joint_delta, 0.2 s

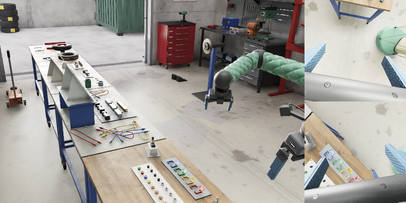R joints 95 68 -94 123 79 -112 151, 619 -427 1224, -6 -43 -90, -99 13 0, 110. L joints 123 76 -102 114 115 -88 -28, 642 414 1423, 12 -30 -95, -93 -36 0, 110. Torso joints 850. Base. Camera 1019 1049 1866, -3 -92 -38, -100 2 2

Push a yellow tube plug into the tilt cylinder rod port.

B501450535
